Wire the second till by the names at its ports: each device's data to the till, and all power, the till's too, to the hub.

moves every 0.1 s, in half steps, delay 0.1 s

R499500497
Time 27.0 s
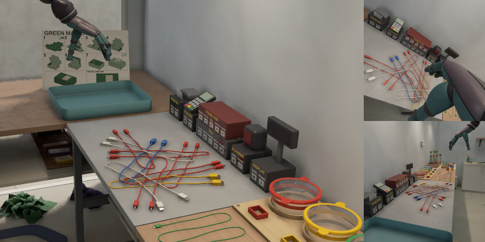C521 R427604661500600500596500528096t515488623i521606624m504606625r487607622l472604602e318530634

Rm500498500
Ri498500500m500481499r500489501l500498501
Ri496500500m500456485r500458494l502476507
Ri495500500m502444462r502436467l506446496
R498498499m502457456r503448447l507438468
Ri498500500m502481467r502476454l504461454
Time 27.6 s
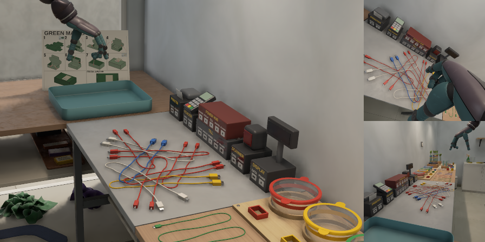C521 R427604661500600500596500528077t515488623i517605624m505554601r488552604l476565606e318530634

Rr501496475l502487462
Rm500499493r500500493l500501484
Rm500500496l501500495
R501494498r500500498
R499484497l500500498e500484500
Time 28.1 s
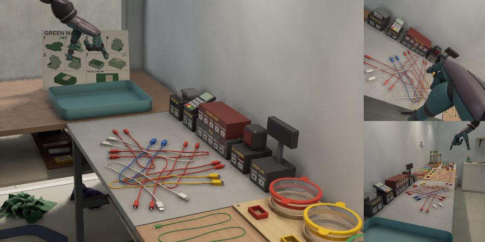C521 R427604661500600500596500528072t515488623i516605624m506544575r490540568l479539561e318530634

R499466497e500466500
R499448497l500500499e500452500
R498438499e498448499
R498436499e498448499
R498442499e498448499
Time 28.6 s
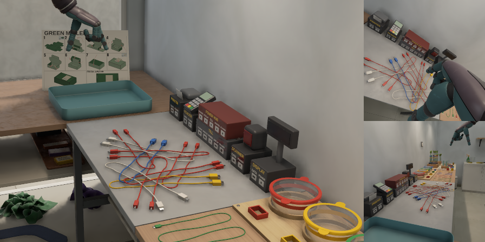C521 R427595661500600500596500528072t515488623i516605624m506544575r490540566l478539560e317524634

R499444497e500448500
R501450498e502448501
R501450498e502448501
R499450497e502448501
R499454497e502448501
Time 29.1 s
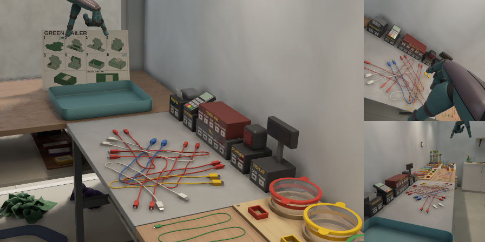C521 R427583661500600500596500528072t515488623i516605624m506544575r490540566l478539560e317513634

R499466497e502452501
hold
hold
R498498499
hold
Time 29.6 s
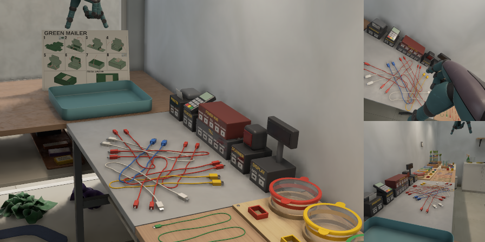C521 R427578661500600500596500528072t515488623i516605624m506544575r490540566l478539560e318505634

hold
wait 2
B504499501
B512497503
B524495506
B535493508
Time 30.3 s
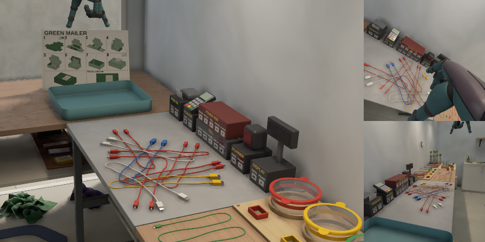C521 R429578662500600500596500529072t515488623i516605624m506544575r490540566l478539560e320505634

B544491511
B551490513
B557489514
B562488515
B566487516
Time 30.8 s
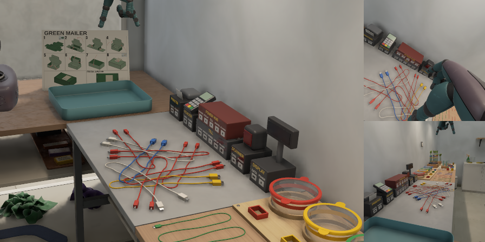C521 R455578670500600500594500533072t515488623i516605624m506544575r490540566l478539560e344505637

B567487517
B566487516
B564487516
B560488515
B554489513
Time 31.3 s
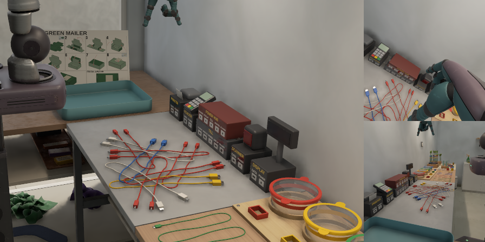C521 R488578683500600500592500539072t515488623i516605624m506544575r490540566l478539560e379505643

B547491511
B538492510
B529494508
B518496505
B508498502
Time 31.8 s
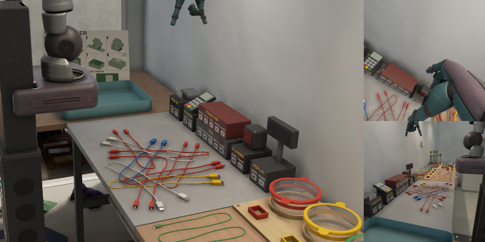C521 R508578691500600500591500542072t515488623i516605624m506544575r490540566l478539560e402505647

hold
hold
hold
hold
hold
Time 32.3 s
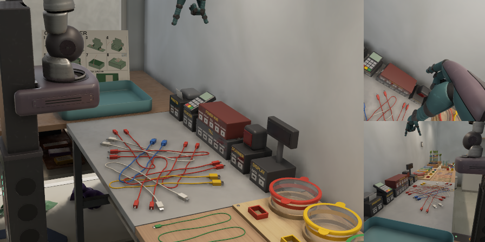C521 R508578692500600500591500542072t515488623i516605624m506544575r490540566l478539560e404505648

hold
hold
R497512497502502501500t500504501i499496501
R496528499504506501500t500512501i499489501
R494552498506510502500t500511501i500489501
R494572500507514503500t500513500i500487500
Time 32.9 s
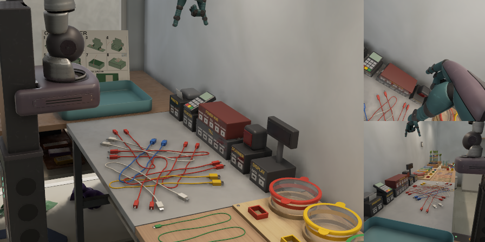C521 R508580692500600501591500541065t515492624i515600625m506544575r490540566l478539560e405505648

R492588499509518504500t500512500i500487500
R490598498511520504500t500513500i500487500
R490604498513522505500t500514500i500487500
R488608498514522503500t500512500i500488500
R488610498514522503500t500510500i500488500
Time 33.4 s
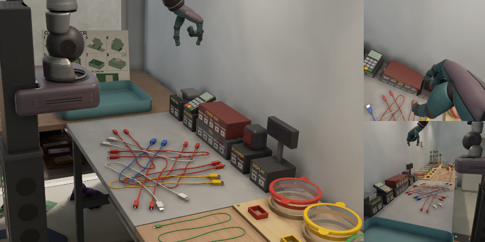C521 R507598692497600508595500530035t515512624i515580625m506544575r490540566l478539560e410505650

R488610498512522502500t500509500i500495500
R488610498512522502500t500507500i500495500
R487610499513522501500t500502500i500497500
R487610499513522501500i500499500
R488608498513522501500t501509498i501491498m500500499r500500499l501500499
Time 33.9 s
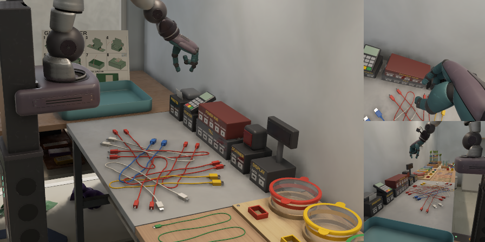C521 R505621693497598517599500514017t515525624i515569625m506544575r490540566l478539560e424506656

R488608498513522501500t500502500i500499500r500501500l501500500
R486610497513522499500t501509498i501491498m500500499r500501499l500500499
R485610499513522499500t499498501i499502501m500500501r500500501l500500501
R485610499513522499500t499498501i499502501m500500501
R487610499513522499500
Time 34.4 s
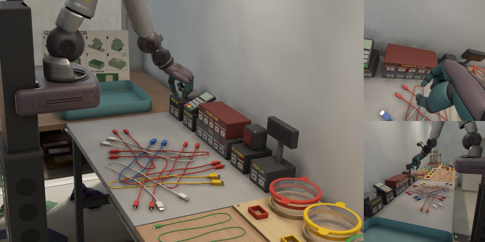C521 R503645693501596527600500498008t516531623i516563624m506544574r490540566l479539559e448513663

R485610499513522499500
R485608499513522499500t500499500
R485604499514522497500
R487598499512520496500
R487590499510518495500
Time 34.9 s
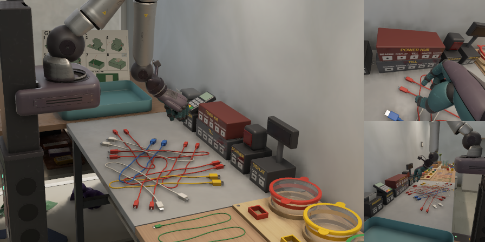C521 R500668694506593536598500482014t515527625i515567626m506544574r490540567l479539560e474534670

R490574498510514497500
R492556499507512498500
R494532498
hold
hold
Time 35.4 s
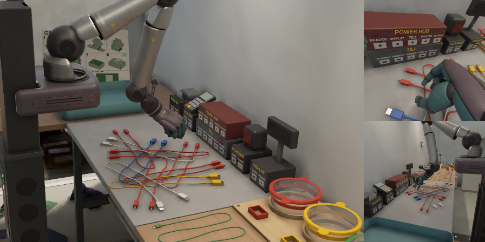C521 R499683694512591541596500472014t515526625i515567626m506544574r490540567l479539560e487553674

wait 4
R499498497
hold
hold
B496503500
B487510500
B474520500
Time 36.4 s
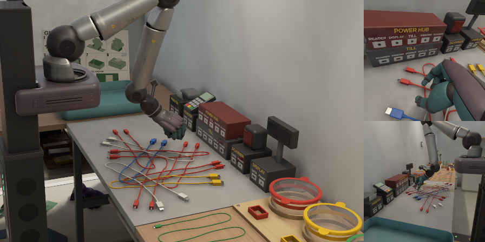C521 R498683694512591541596500472014t515526625i515567626m506544574r490540567l479539560e487553674

B465528500
B462530500
B467526500
B478517500
hold
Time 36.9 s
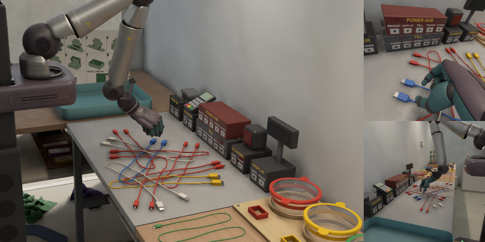C521 R477683699512591540596500472014t515526625i515567626m506544574r490540567l479539560e466553679

hold
hold
hold
hold
hold
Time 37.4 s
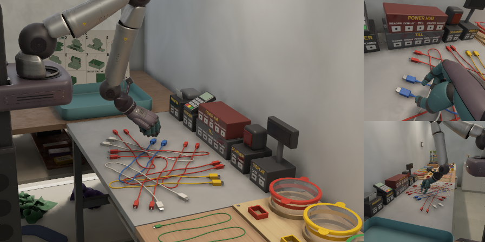C521 R476683699512591541596500472014t515526625i515567626m506544574r490540567l479539560e464553679

hold
hold
R502508507
R502518516497500501500
R504532527496502500500
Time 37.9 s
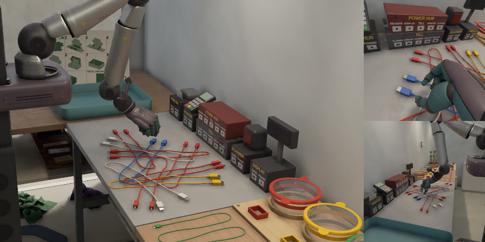C521 R475683700512591541596500472014t515526625i515567626m506544574r490540567l479539560e464554679

R508542535496502500500
R507544531496502500500
R506542524
R503536514
R502530507
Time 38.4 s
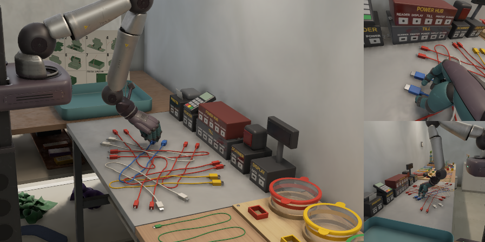C521 R477692706512592538596500471014t515526625i515567626m506544574r490540567l479539560e465561686

R501518503
hold
hold
hold
Rt499505500i500494500
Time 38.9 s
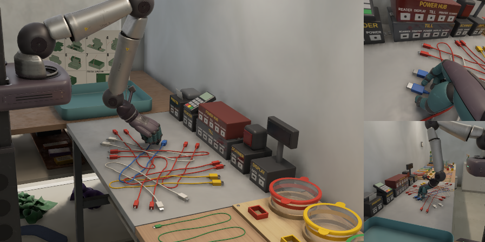C521 R477694707511592538596500471014t515526624i515567626m506544574r490540567l479539560e465564687

hold
Ri500494500
Rt500507499i501492499
Ri501491499
Rt499506499
R496508500499500502500t499505500
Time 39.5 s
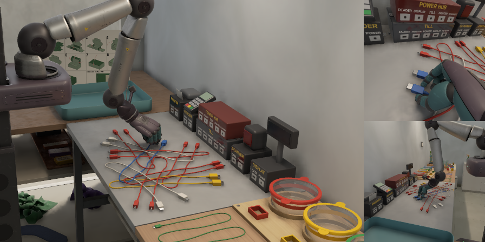C521 R478694707512592538596499471007t516530625i516561626m506544574r490540567l479539560e465564687

Rt499504499i501495498m500500499r500500499l500500499
Rt499508498i501490497m500500497r500500497l500500498
Rt500511496i502487495l501500497
Rm500500497r500500497
Rt500511497m500500497r500500497l501501497
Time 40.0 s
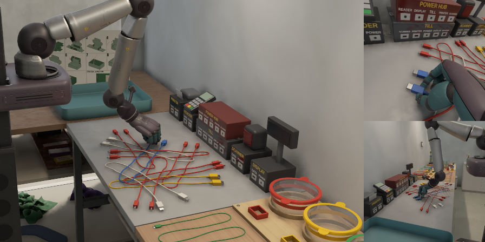C521 R477694707512592537596500471005t516531624i516558626m506544572r490540564l479539558e465564687

Rm500500497r500500497
hold
Rm500500497r500500497l500500498
hold
R496506499t500513497i502486496m500500497r500501497l500500498
R498492499t501517495i503483494m500500497l500501498
R497474501i503482494m500500497r500501498l500501498
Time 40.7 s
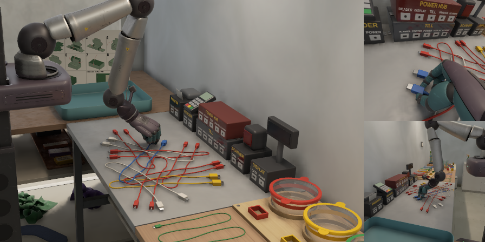C521 R477695707512592537596500471005t516531624i516558625m506544567r490540559l479540554e465564687

R501452513500508500500t501518494i503482493m500500497
R505440526501518498500t501513496i502487495m500501498r500501499l500501499
R511452545501532498500t500508498i501492497l500501499
R513474561503540499500r499501499
R513492572503546499500t501509498i501491497r499502499
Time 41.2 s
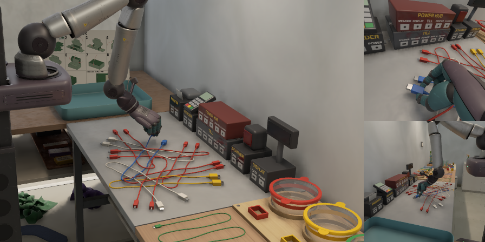C521 R479686711515592536593500462005t516531624i516558626m506545563r490541557l478542551e460555690

R514500576503548499500
R514502576501550498500r500501500
R516502575501550498500
R514502574502550501500
R515502572502550501500
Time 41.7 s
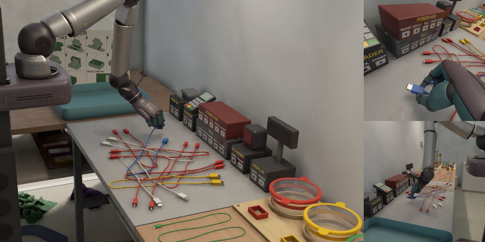C521 R483686726528591530574499433006t515531625i516558626m506545563r490543556l478542551e454557702

R514502574503550499500
R516504575501550498500
R526508572501544498500
R537512566500536500500
R545516550502524501500
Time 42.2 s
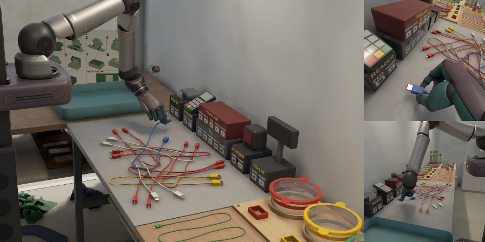C521 R487687742538591519546499411006t515531624i516558626m506545563r490543556l478542551e453567710

R544516532
R530510516
hold
Rt503509498m500500501
R501498498
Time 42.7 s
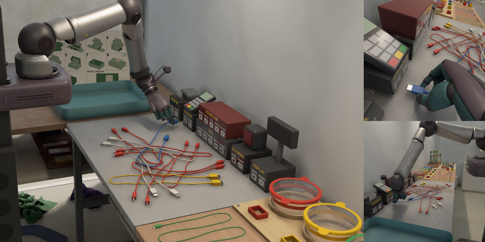C521 R494690749539591515536500407006t515531624i516558626m506545563r490543556l478542551e453575712

hold
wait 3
R501498498
hold
hold
R504500500500504500500
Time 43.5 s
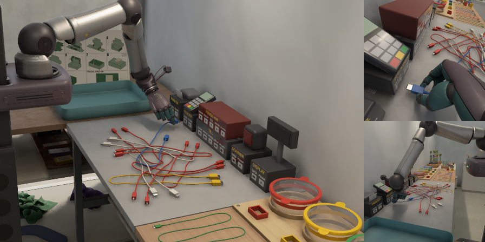C521 R495690749539591516537500407006t516531625i516558626m506545564r490543556l478542551e453575712

R510500502500508500500
R516502504499512502500
R518502505499512502500
R519502505499510502500
R519500507
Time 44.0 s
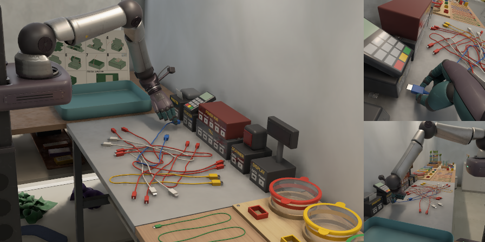C521 R497690750539591513531500405006t516531625i516558626m506545564r490543556l478542551e454578713

R519498507
R515498506
R510498502t504509498i501492498
hold
Rt504511497i501490497
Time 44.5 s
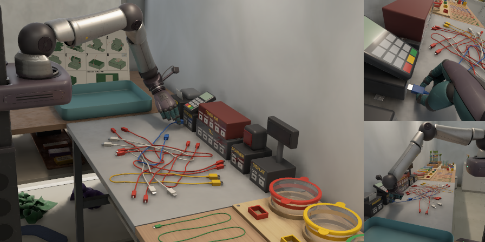C521 R501690752539591512529500404006t515532625i516559626m506545564r490543556l478542551e454581713

R503498499t504512496i502487495m500500499
Rt504513496i502485495
Rt505515495i503484494
R504496500503506503500t505524490i504475489
R509494504506512511500t506534484i507466482m500500501
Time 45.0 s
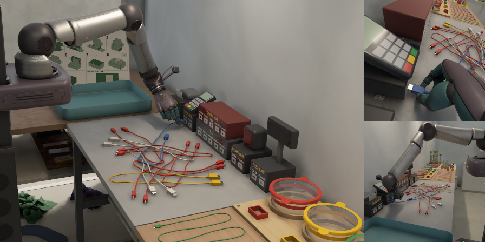C521 R501690752539591512529500404005t516532624i516559626m506545563r490543556l478542551e454581713

R514494508509518510500t506534483i506465480
R515496512507518503500t507533484i506463479m500499500
R513500509507512494500i507464480m500500499
R512504507506502485500
R514502503505492487500
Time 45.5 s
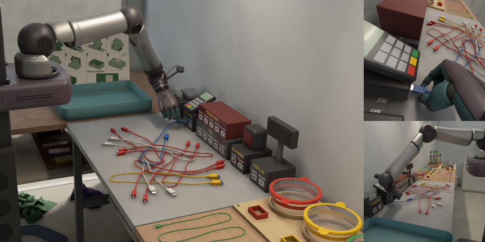C521 R502690753537592511519504402003t513534623i516559626m506545563r490543556l478542551e455583712

R517496500503486499500
R519492501500488511500
R520490503497498518500
R516492508499506513500
R513498509501512498500t511533484i508464481r500500499
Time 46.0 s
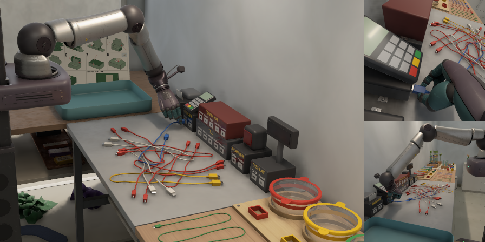C521 R503690753533593513524505403003t513534623i516559626m506545563r490543556l478542551e456582711

R512500509504510489500
R510502506506502485500
R511500504504496489500
R513498505503494497500
R515496506t507532484i508462479
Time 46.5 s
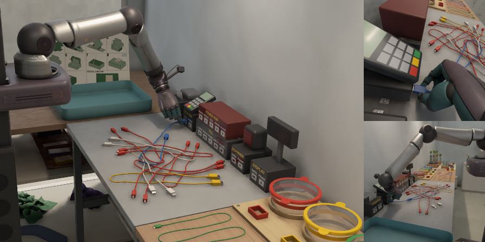C521 R503690753538592512521504402003t513535623i515560626m506545563r490543556l478542551e455584712

hold
hold
hold
R511498504
hold
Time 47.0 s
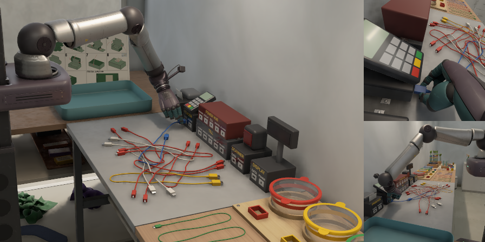C521 R504690753537592512521505402002t511536623i515560626m506545563r490543556l478542551e455584712

R509498504t508529487i507464481
R504498501t508525490i506468485
R501498498t506518494i504477491
R501498498t502506499i501492498
Rt499500500i500501500
Rt500498500i500503500
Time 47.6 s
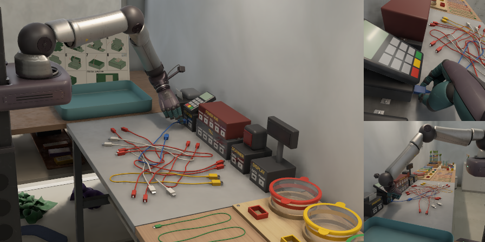C521 R504690753537592513522505402004t511534623i515561627m506545563r490543556l478542551e456583712

Rt500496499i500504499
Rt503492500i500507499m500498503r500498504l500498504
R500498496t503494501i499506499m500499504r500499504l500499503
Rt504497501i500502499m500499508r500498507l501498506
Ri500499500m500500505l501500503
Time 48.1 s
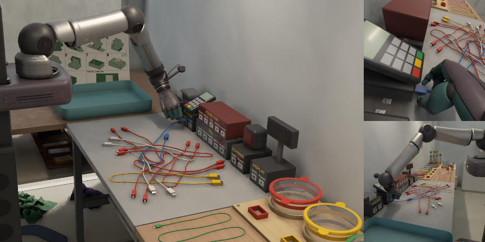C521 R504690753538592514522505403014t513527624i515569626m506544566r490541559l478540554e456583712

R496500494498498499500i500498500r500500504l500500503
R492500493498494499500m500500502r500500502l500500502
R485502490495486496500m500500502r500500502
R479502488496480494500t500503501i500496500m500500504r500499502l501499502
R477502487494478493500t501503500i501495499r500500501
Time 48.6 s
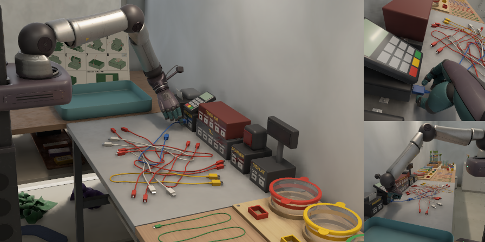C521 R503690752538591514526503404013t515527624i515567626m507543571r490540565l478540558e455582712

R478500490496480494500t500503500i500496500r500500501
R487500491t501505499i501494499
Rt500499500i500501500
Rt500499500i500501500
Rt500502501i500497501
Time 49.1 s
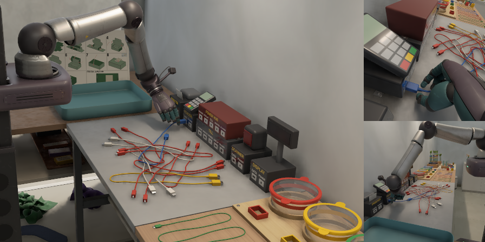C521 R500691751539591516537500407006t515531624i516562625m507543574r490540566l479539559e454578712

Ri500497500
Rt500504500i500495500
Rt500506500i501494500
Ri500496500
Rt500505500i501495500
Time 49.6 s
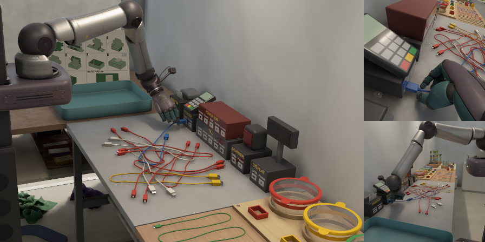C521 R500691751539591516536500407000t515536625i516557626m507544574r490540566l479539559e454578712

Rt500501499i500496499
Rt500508497i501492497m500500499r500500499
Rt501513496i502487496m500500497r500500497l500500497
Rt501514496i502486495l501500497
Rt501514496m500500497r500500497
Rt501514495i502485494m500500497r500500497l501501497
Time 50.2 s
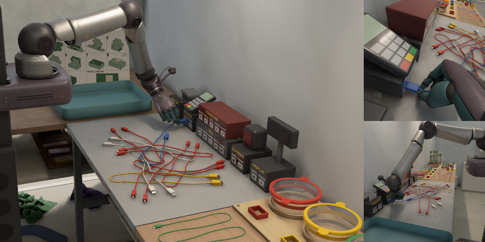C521 R500691751539591515536500407000t515538624i516554626m507544572r490540563l479539557e454578712

Ri503485494m500500497
Rt501515495m500500497r500500497
Ri503484494m500500497r500500497l500500498
Rm500500497l500500498
Rt501516494m500500497r500501497l500500498
R501496503499504502500t502523490i503476489m500500497l500501499
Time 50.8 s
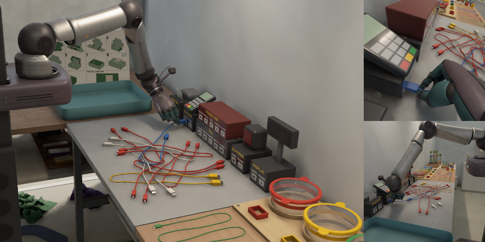C521 R500691751539591515536500407000t515539625i517554626m507544566r491540558l479540553e454578712

R506492511497510507500t503526489i505473487m500501498l500501499
R507492516497516507500t503528487i505471485r499501499
R506494517499518502500t504528487m500501499l500501499
R506498513503512493500i506469484r499501499
R507502509506500485500r500502499
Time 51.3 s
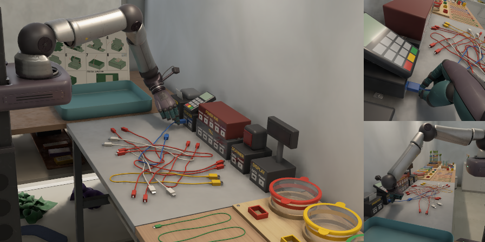C521 R500691752538592510528499404000t513542623i516556626m507545563r490542556l478541551e454582713

R509500504505490487500
R512496502503486499500
R516490504498490510500
R517486506496498516500
R515488510498506510500
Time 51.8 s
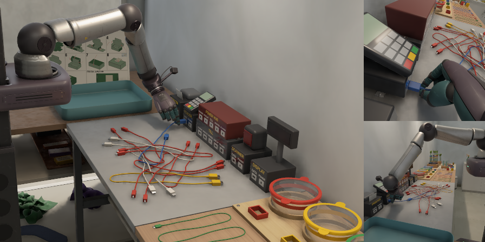C521 R500691752538592512532499405000t512543623i516556627m507545563r490543556l478542551e454581714

R511492511503510499500
R509494510504506489500
R510496508505498487500
R510496506
R513494505503494497500
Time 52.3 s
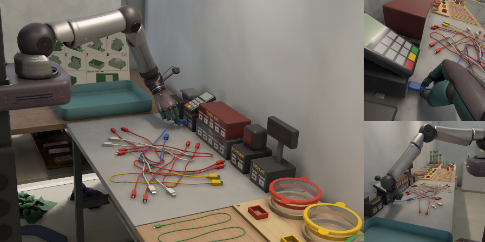C521 R500691753539592511528499404000t512544623i516557627m507545563r490543556l478542551e454583714

hold
R512492507
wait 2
R507496503t509535479i510457473
R503498499t510539474i511453467
R501498498t508528484i508464479m500500502r500499502l500499501
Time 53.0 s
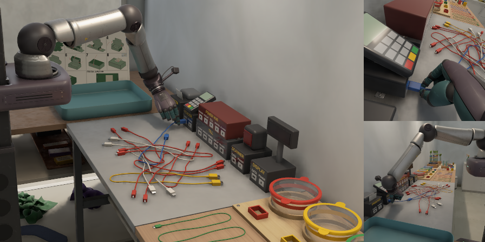C521 R500691753538592511529500404000t512544623i516557627m507545563r490543556l478542551e454582714

Rt504504497i502489494m500499505r500498506l501498505
Rt503485502i499508499m500497508r500499506l500499505
Rt503483502i499512499m500499508r500499504l500499504
Rt503482502i499512500r500500502
Rt501489501i499510500m499501503r500500502l500500502
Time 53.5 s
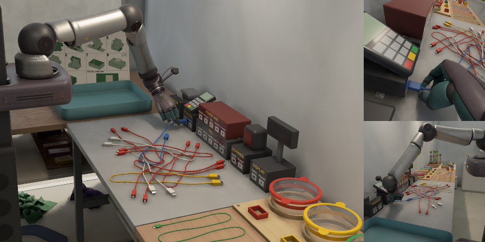C521 R500691753539591512530500405002t514534623i516561625m507543571r490542562l478540556e454582713

Rt500498500i499503500m499500502r500500502
R497496497t500502500i500499500r500500502
R491486495m500500501r500500502l501500501
R481472488i500497500
R466456478500498500500r500499501l501500501
